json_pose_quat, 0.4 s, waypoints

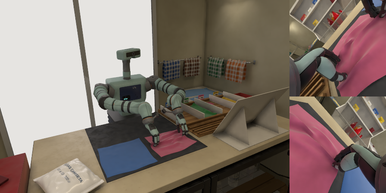R 702 -104 7, 2 -1 -100, 100 -6 2, 0, tips 13 35 103, 17 47 104, 3 47 104. L 678 89 9, 6 -1 -100, -100 6 -6, 41, tips 13 -12 104, 17 -64 105, 3 -67 105. Base. Camera 1540 -539 589, -86 40 -31, 43 90 -5
{"right": {"position": [0.702, -0.104, 0.007], "rotation": [0.008, 0.727, 0.686, 0.004], "gripper": 0.000, "thumb": [0.013, 0.035, 0.103], "index": [0.017, 0.047, 0.104], "middle": [0.003, 0.047, 0.104]}, "left": {"position": [0.678, 0.089, 0.009], "rotation": [0.020, -0.684, 0.728, -0.025], "gripper": 0.041, "thumb": [0.013, -0.012, 0.104], "index": [0.017, -0.064, 0.105], "middle": [0.003, -0.067, 0.105]}, "base": [0.000, 0.000, 0.000]}

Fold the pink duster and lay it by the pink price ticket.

{"right": {"position": [0.702, -0.104, 0.006], "thumb": [0.015, 0.048, 0.097], "index": [0.017, 0.038, 0.101], "middle": [0.003, 0.044, 0.103]}, "left": {"position": [0.666, 0.089, 0.006], "rotation": [0.021, -0.684, 0.729, -0.026], "gripper": 0.040, "thumb": [0.012, -0.012, 0.105], "index": [0.017, -0.063, 0.106], "middle": [0.003, -0.065, 0.106]}}
